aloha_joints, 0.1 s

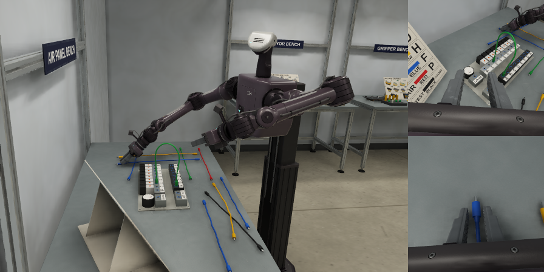R joints 45 57 -70 76 -16 -22 -94, 664 -380 22, 73 -3 -68, -4 -100 0, 21. L joints 13 113 -27 111 -4 47 -95, 498 310 346, 44 -76 -47, -87 -50 0, 33. Torso joints 769. Base. Camera 947 1416 742, -37 -88 -30, -93 38 5
[0.227, 1.980, -0.465, 1.929, -0.062, 0.819, -1.656, 0.30, 0.792, 0.994, -1.219, 1.332, -0.272, -0.376, -1.643, 0.19, 0.769, 0.000, 0.000, 0.000]

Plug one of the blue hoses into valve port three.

[0.227, 1.980, -0.465, 1.929, -0.062, 0.819, -1.656, 0.30, 0.796, 0.974, -1.221, 1.301, -0.269, -0.367, -1.651, 0.19, 0.769, 0.000, 0.000, 0.000]
